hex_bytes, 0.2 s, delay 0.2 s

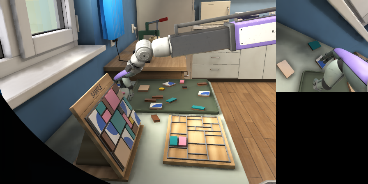R -82 369 996, 1 100 -1, -82 1 57, 61, tips 15 10 122, 24 86 123, 6 86 123, -9 31 78, -18 32 70. Base. Camera 1205, -1 33 94, 100 4 0

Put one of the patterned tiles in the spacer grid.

7FD8C985E80A7F28F5572800800800800800800800800800800800800800800800800800800
